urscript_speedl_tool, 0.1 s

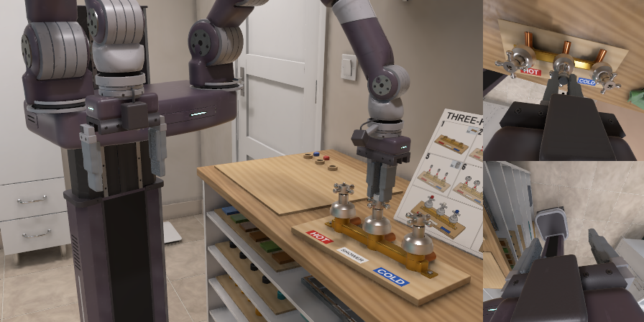R -175 232 706, 0 100 0, -77 0 -64, 94. L 279 351 935, 0 100 1, 55 1 -84, 21. Base. Camera 491, 0 29 96, 100 1 0

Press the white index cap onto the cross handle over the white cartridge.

speedl(in_tool([0.000, 0.000, 0.000, 0.00, 0.00, 0.00]), a=5) # right
rq_move(0) # right
speedl(in_tool([0.000, 0.000, 0.000, 0.00, 0.00, 0.00]), a=5) # left
rq_move(254) # left
set_base([0.000, 0.000, 0.00])
